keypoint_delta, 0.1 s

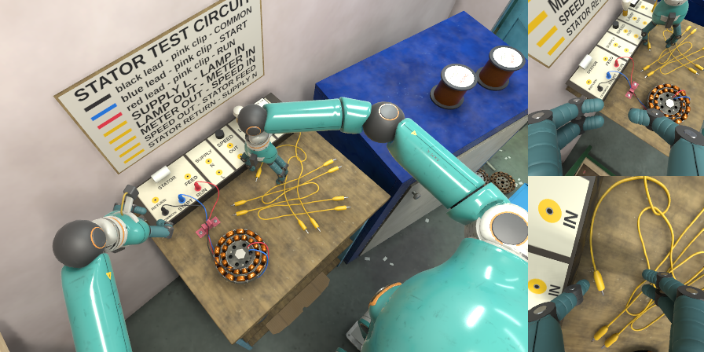R -23 913 492, 10 99 -5, 90 -12 -43, 73, tips 0 -46 146, 12 44 146, -12 44 146. L -263 726 281, 14 86 50, 94 4 -34, 29, tips 0 24 130, 12 -23 131, -12 -22 131. Base. Camera 942, -3 88 46, 100 3 0

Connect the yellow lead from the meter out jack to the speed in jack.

R500505502505503499512495496t500500500i500499500m500499500 L500500500504500498496500501t500500500i500500500m500500500 B500500500
